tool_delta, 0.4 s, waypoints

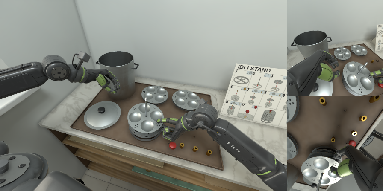R 77 482 323, -80 35 49, 27 94 -23, 16, tips 15 32 125, 24 62 126, 7 65 125, -10 41 63, -21 39 58. L -124 342 409, 58 81 -13, -21 0 -98, 12, tips 15 -33 124, 24 -60 125, 6 -61 125, -10 -40 66, -22 -39 59. Base. Camera 1440, 0 68 73, 100 0 0

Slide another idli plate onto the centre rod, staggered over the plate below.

R500501495500500500499t500500499i500501499m501499501r500500502l500500500 L500500499499500501501t500501501i500500500m501499500r500500499l501500500 B500500500
